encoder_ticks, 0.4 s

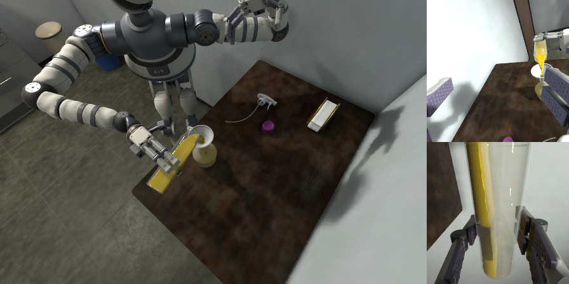R joints 115 25 75 102 -16 36 25, 575 82 225, 74 67 -1, 4 -3 100, 50. L joints 18 77 -99 135 103 89 5, 297 338 403, 93 -23 -29, -33 -86 -40, 120. Torso joints 391. Camera 778 205 737, -46 0 -89, 10 99 -6
3360,2335,2906,3207,1867,2454,2333,50,2248,2925,927,3587,3218,3064,2101,120,391

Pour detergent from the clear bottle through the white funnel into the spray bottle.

3368,2334,2901,3209,1873,2456,2326,41,2248,2925,927,3587,3218,3065,2101,120,391
